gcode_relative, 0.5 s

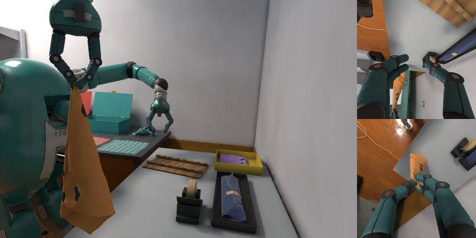R 424 -363 411, 0 0 -100, 76 65 0, 0, tips 0 -7 146, 12 5 148, -12 1 146. L 466 170 205, 14 -60 -79, 98 22 1, 32, tips 0 25 146, 12 -24 147, -12 -24 147. Base. Camera 694 -788 420, -15 97 -17, 99 16 5

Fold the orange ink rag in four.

T1 G91 G1 X0.0 Y0.0 Z0.0 A0.0 B0.0 C0.0 S0.5
T2 G91 G1 X0.0 Y0.0 Z0.0 A0.0 B0.0 C0.0 S32.0
M100 (base) -0.4 -0.1 0.0
